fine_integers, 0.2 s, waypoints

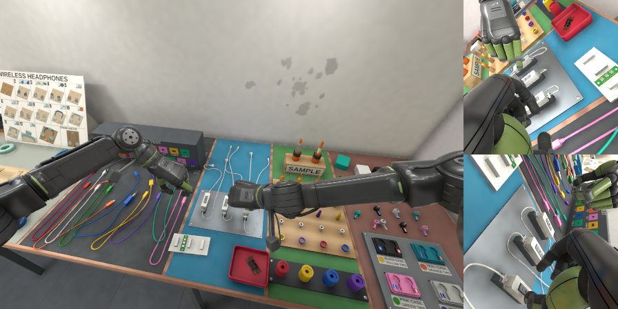R 480 -38 54, 50 -9 -86, 20 98 2, 17, tips 15 25 125, 15 69 125, 6 43 73, -10 40 62, -22 40 57. L 496 164 78, 1 -4 -100, 20 98 -4, 14, tips 17 -26 106, 17 -68 107, 7 -43 74, -10 -40 66, -21 -39 59. Base. Camera 120 0 584, 74 -1 -67, -1 -100 0
47957,-3762,5413,2691,26015,-494,1670,1505,2457,12479,1494,6919,12542,593,4335,7328,-971,4017,6243,-2185,3969,5673,49585,16420,7778,3149,31161,-580,1417,1747,-2626,10645,1745,-6756,10733,665,-4329,7443,-959,-4010,6567,-2104,-3884,5916,0,0,0

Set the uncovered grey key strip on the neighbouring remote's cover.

47621,-5137,3964,2667,26071,-555,1683,1523,2469,12481,1459,6885,12537,573,4362,7391,-971,4019,6435,-2162,3965,5756,49577,16374,7785,3150,31163,-583,1428,1750,-2591,10676,1743,-6763,10728,666,-4331,7455,-967,-4011,6534,-2102,-3939,5848,-2,15,2
